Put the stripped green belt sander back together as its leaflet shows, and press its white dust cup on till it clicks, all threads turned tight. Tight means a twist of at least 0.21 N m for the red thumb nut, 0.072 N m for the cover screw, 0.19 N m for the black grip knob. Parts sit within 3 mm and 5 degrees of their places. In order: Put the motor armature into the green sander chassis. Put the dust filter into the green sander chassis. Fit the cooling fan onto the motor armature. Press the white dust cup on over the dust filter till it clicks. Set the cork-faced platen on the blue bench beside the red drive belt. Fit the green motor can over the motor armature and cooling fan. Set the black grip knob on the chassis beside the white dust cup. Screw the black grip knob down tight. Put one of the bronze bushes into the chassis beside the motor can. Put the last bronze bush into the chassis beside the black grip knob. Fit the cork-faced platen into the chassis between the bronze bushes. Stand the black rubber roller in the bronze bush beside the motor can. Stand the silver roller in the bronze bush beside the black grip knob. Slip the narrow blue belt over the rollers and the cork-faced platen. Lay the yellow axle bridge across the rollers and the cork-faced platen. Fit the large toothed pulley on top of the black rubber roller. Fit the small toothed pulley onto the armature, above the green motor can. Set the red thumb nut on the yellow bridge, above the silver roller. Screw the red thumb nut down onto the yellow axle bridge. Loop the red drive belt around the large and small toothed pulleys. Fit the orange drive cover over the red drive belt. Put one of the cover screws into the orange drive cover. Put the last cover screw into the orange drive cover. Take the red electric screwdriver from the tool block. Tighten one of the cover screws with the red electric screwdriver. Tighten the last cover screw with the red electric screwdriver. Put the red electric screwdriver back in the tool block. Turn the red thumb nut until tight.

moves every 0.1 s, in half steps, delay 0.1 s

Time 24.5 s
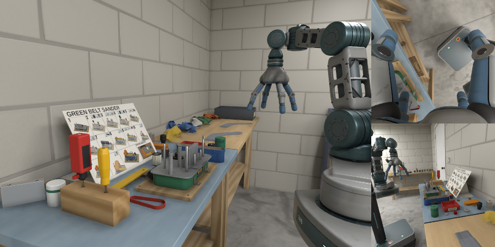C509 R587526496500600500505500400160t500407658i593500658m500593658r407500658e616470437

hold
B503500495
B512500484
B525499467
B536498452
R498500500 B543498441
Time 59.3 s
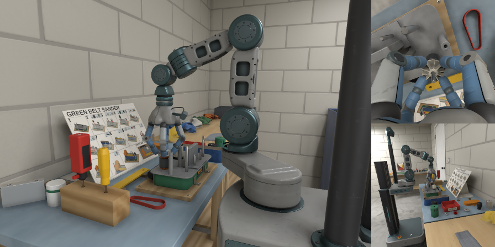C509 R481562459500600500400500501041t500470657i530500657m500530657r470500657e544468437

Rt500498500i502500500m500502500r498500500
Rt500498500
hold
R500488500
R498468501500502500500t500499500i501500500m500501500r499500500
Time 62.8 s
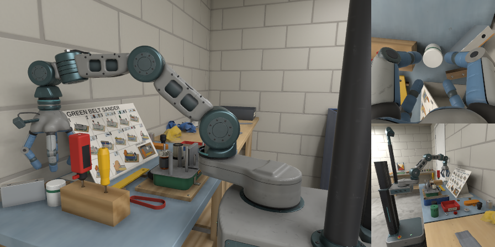C509 R400566427500600500457500590066t500458657i542500657m500543657r458500657e472492425

R500552498
R502554500
R501554502
R500542500
R498526500
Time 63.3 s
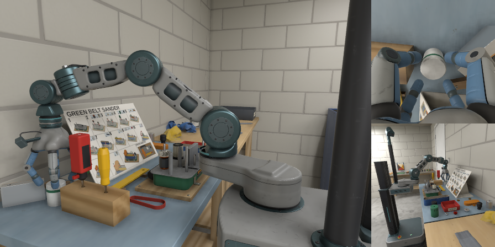C509 R401578427500600500457500590066t500458657i542500657m500543657r458500657e470495426

R500512500
R502504500
hold
Rt500504500i496500500m500496500r504500500
hold
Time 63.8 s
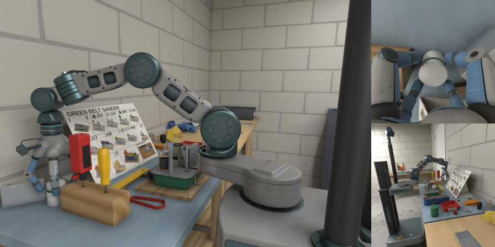C509 R401581427500600500457500590066t500458657i542500657m500542657r458500657e470495426

Rm500496500r504500500
Rt500504500i496500500m500496500r504500500
Rm500496500r504500500
Rt500504500i496500500m500496500r504500500
Rt500504500i496500500m500496500r504500500
Rm500496500r504500500
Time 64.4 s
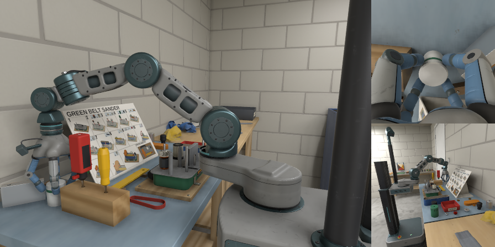C509 R401581427500600500457500590051t500466657i535500657m500535658r465500657e470495426

Rt500499500i499500500m500499500r501500500
Rt500511496i482500493m500482493r518500493
Rt500523490i466500483m500465483r534500483
Rt500530485i456500474m500455473r544500473
Ri457500474
Rm500457473
hold
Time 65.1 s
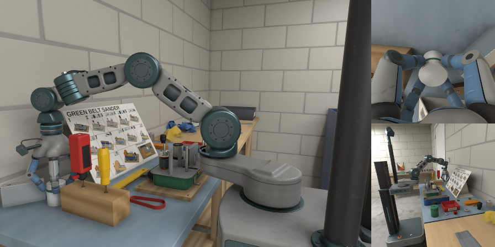C509 R401581427500600500457500590046t500468656i533500656m500533657r468500657e470495426

hold
R500478500
R500452500
R500420502
R502396507
R514384520
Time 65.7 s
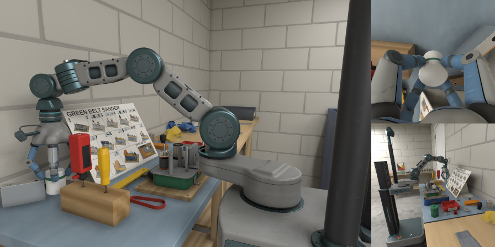C509 R401565427500600500457500590046t500468656i533500656m500533657r468500657e473491425

R525388533e525476516
R534408545
R543432553
R559458570
R575478584
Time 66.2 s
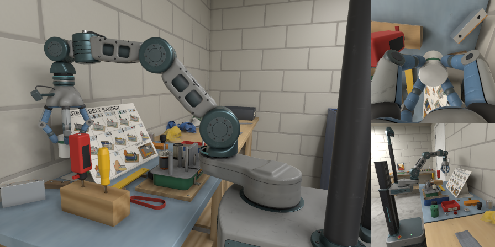C509 R411544439499600500457500590046t500468656i533500656m500533657r468500657e483483432

R587490591
R592496588
R597500583
R600500581
R603498576
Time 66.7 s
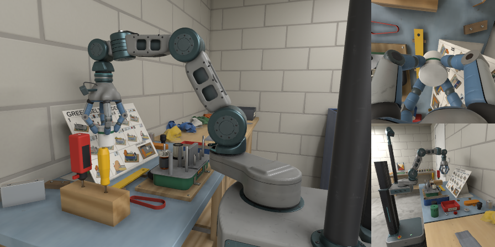C509 R438543465499600500457500590046t500468656i533500656m500533657r468500657e505475442

R606498571
R610500565
R611500562e587486517
R614498556
R617498553
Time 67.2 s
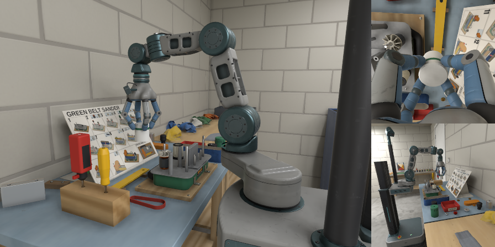C509 R468543481499600500457500590046t500468656i533500656m500533657r468500657e529470446

R611498543
R602502537
R586508529
R565516522
R538524511
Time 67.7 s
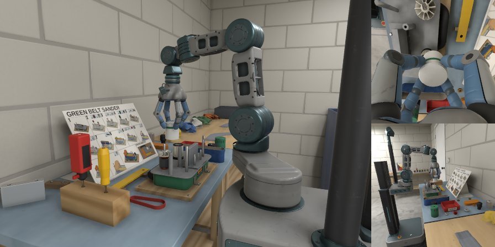C509 R490545489499600500457500590046t500468656i533500656m500533657r468500657e546468444

R519524505
R508516502
hold
R498500500500502500500
R498498500
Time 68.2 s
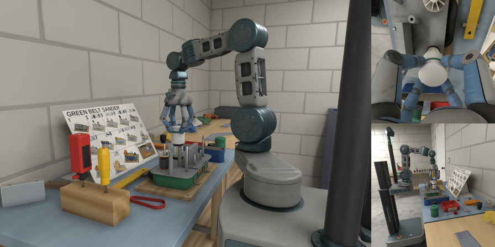C509 R492548489500600500458500591046t500468656i533500656m500533657r468500657e547468444

hold
R500500500
R500504500
R500508500
R502508500
R502508500
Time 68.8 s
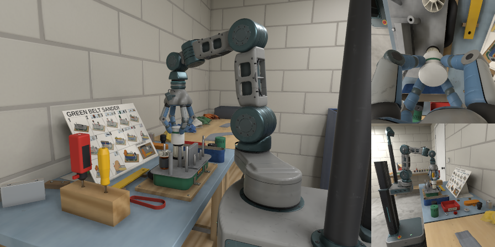C509 R492549489500600500458500591046t500468656i533500656m500533657r468500657e547468444

R500508500
R500508500
R500506500
hold
hold
